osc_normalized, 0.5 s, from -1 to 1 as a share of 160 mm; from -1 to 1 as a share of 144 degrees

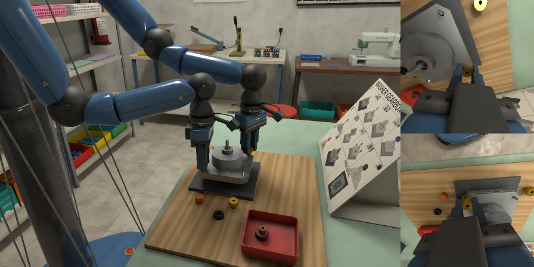R 484 -70 934, 0 0 -100, 5 100 0, 26. L 617 25 934, 0 0 -100, 67 74 0, 24. Base. Camera 577 -752 1367, -13 89 -44, 99 13 -3

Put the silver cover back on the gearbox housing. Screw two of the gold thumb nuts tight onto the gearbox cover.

[-0.001, -0.001, -0.002, -0.001, 0.000, -0.424, 1.00, 0.000, 0.000, 0.000, 0.000, 0.000, -0.423, 1.00, 0.000, 0.000, 0.000]
